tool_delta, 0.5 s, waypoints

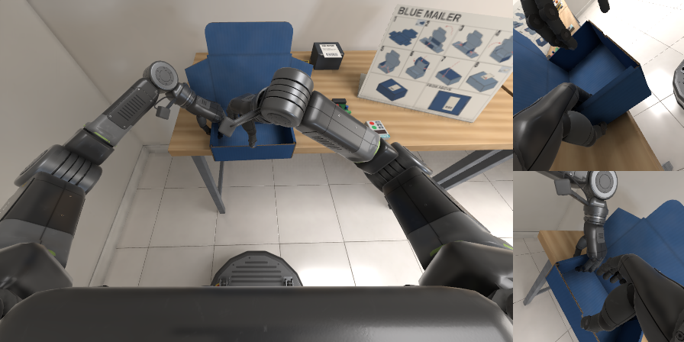R -39 367 358, -9 99 13, -56 -16 81, 76, tips 14 1 124, 21 92 125, 4 93 125, -13 93 122, -27 93 108. L -141 469 441, 0 100 0, -100 0 -3, 5, tips 15 -40 123, 21 -60 125, 4 -60 125, -12 -62 121, -28 -59 109. Base. Head 0 55. Camera 1354, 0 85 53, 100 0 0

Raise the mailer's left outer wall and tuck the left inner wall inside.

R576523536475490540500t500500500i500500500m500500500r500500500l500502499 L499500501502500500495t500490497i500507498m500503499r500500499l500501500 B500500500
